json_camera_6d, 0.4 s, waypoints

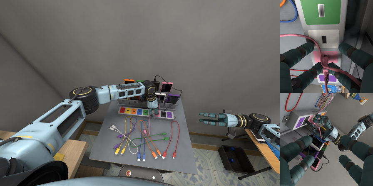R 350 137 511, -95 -2 30, -30 -11 -95, 42, tips 19 -29 131, 19 29 131, -19 29 131, -19 -29 131. L 107 130 649, 27 72 63, 18 -69 71, 37, tips 18 26 131, 19 -27 131, -19 -10 130, -19 9 130. Base. Camera 622, 0 -67 -74
{"right": {"position": [0.350, 0.137, 0.511], "rotation": [-0.054, 0.993, -0.103, -0.295, -0.114, -0.949], "gripper": 0.042, "thumb": [0.019, -0.029, 0.131], "index": [0.019, 0.029, 0.131], "middle": [-0.019, 0.029, 0.131], "ring": [-0.019, -0.029, 0.131]}, "left": {"position": [0.107, 0.130, 0.649], "rotation": [-0.946, 0.074, 0.316, 0.182, -0.685, 0.705], "gripper": 0.037, "thumb": [0.018, 0.026, 0.131], "index": [0.019, -0.027, 0.131], "middle": [-0.019, -0.010, 0.130], "ring": [-0.019, 0.009, 0.130]}, "base": [0.000, 0.000, 0.000]}

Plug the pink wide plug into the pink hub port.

{"right": {"position": [0.350, 0.137, 0.512], "rotation": [-0.054, 0.993, -0.104, -0.295, -0.115, -0.949], "gripper": 0.042, "thumb": [0.019, -0.029, 0.131], "index": [0.019, 0.029, 0.131], "middle": [-0.019, 0.029, 0.131], "ring": [-0.019, -0.030, 0.131]}, "left": {"position": [0.106, 0.135, 0.655], "rotation": [-0.948, 0.071, 0.310, 0.182, -0.680, 0.711], "gripper": 0.041, "thumb": [0.019, 0.031, 0.133], "index": [0.019, -0.027, 0.131], "middle": [-0.019, -0.019, 0.130], "ring": [-0.019, 0.009, 0.125]}, "base": [0.000, 0.000, 0.000]}
